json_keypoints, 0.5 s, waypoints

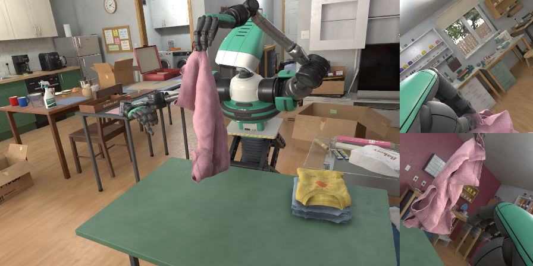R 566 -229 269, 27 71 -65, 33 57 76, 59, tips 15 10 125, 21 84 125, 4 84 125, -13 85 121, -27 85 109. L 636 53 573, 53 -23 -81, -74 33 -58, 0, tips 13 -40 125, 19 -53 126, 4 -52 126, -13 -47 122, -28 -49 109. Base. Camera 1428 480 628, -82 -47 -34, -47 88 -9
{"right": {"points": [533.1, -314.6, 346.6, 553.0, -251.8, 238.7, 578.9, -207.0, 298.7], "thumb": [15.0, 10.0, 124.6], "index": [20.9, 84.2, 125.4], "middle": [4.3, 84.2, 125.3], "ring": [-12.6, 84.7, 121.4], "little": [-27.1, 85.2, 109.5]}, "left": {"points": [572.3, 81.3, 670.8, 629.0, 56.6, 567.4, 643.9, 50.0, 579.1], "thumb": [12.9, -39.6, 125.2], "index": [18.6, -52.6, 126.1], "middle": [4.1, -51.7, 125.8], "ring": [-12.8, -47.0, 122.0], "little": [-28.0, -48.5, 109.1]}, "base": [0.0, 0.0, 0.000]}

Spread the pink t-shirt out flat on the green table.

{"right": {"points": [529.0, -296.0, 373.0, 532.6, -241.6, 258.5, 576.0, -195.6, 311.3], "thumb": [15.1, 8.6, 124.5], "index": [20.9, 85.2, 125.3], "middle": [4.4, 85.3, 125.2], "ring": [-12.6, 85.6, 121.4], "little": [-27.5, 88.3, 109.5]}, "left": {"points": [565.5, 96.0, 652.5, 610.9, 66.0, 545.1, 625.1, 56.7, 555.6], "thumb": [17.1, -64.1, 115.0], "index": [20.2, -37.9, 120.1], "middle": [4.6, -45.1, 122.5], "ring": [-12.7, -47.6, 121.8], "little": [-27.9, -48.5, 109.1]}, "base": [0.0, 0.0, -0.001]}
